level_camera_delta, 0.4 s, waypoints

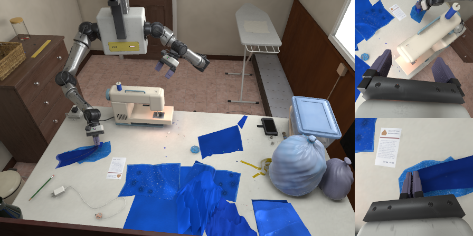R -486 1102 944, 16 71 -68, -97 0 -23, 2. L -93 794 1234, -58 68 -45, -61 1 79, 94. Base. Camera 1186, 0 69 73, 100 1 0

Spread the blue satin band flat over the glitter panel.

R540544502501499501498 L500500500 B500500500
